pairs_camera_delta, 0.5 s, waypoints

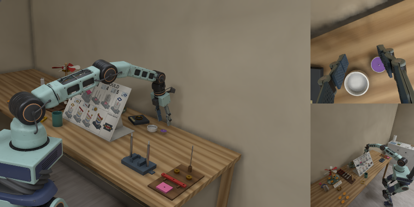R 51 94 1807, 15 83 54, 68 31 -66, 64. Base. Camera 798, 7 -93 -36

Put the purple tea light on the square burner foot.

position x=+1 y=+4 z=-34 rotation rx=-2.0 ry=+23.4 rz=+9.3 | base forward=+0 left=+0 turn_left=+0.0
